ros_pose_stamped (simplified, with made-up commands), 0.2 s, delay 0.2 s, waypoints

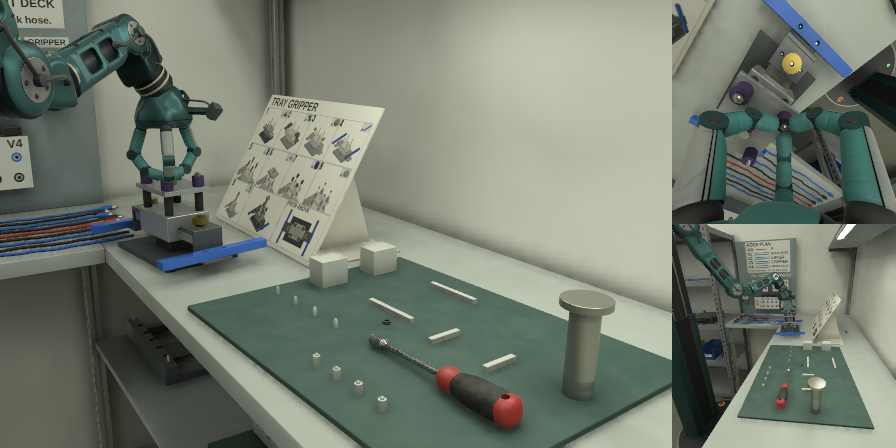R 464 327 145, 0 0 -100, -96 -28 0, 14, tips 0 -15 137, 13 8 137, -13 8 136. Base. Camera 112 -756 361, 52 81 -26, 84 -54 0
pose: {position: {x: 0.4638, y: 0.3265, z: 0.1452}, orientation: {x: 0.800, y: -0.600, z: -0.001, w: 0.001}}
gripper: {position: 0.0141}
thumb: {thumb_x: 0.0000, thumb_y: -0.0154, thumb_z: 0.1368}
index: {index_x: 0.0134, index_y: 0.0078, index_z: 0.1366}
middle: {middle_x: -0.0131, middle_y: 0.0075, middle_z: 0.1364}
base: {forward: 0.0000, left: 0.0000, turn_left: 0.000}

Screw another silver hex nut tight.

pose: {position: {x: 0.4638, y: 0.3272, z: 0.1450}, orientation: {x: 0.804, y: -0.594, z: 0.000, w: 0.001}}
gripper: {position: 0.0000}
thumb: {thumb_x: 0.0000, thumb_y: -0.0102, thumb_z: 0.1368}
index: {index_x: 0.0094, index_y: 0.0047, index_z: 0.1366}
middle: {middle_x: -0.0091, middle_y: 0.0055, middle_z: 0.1364}
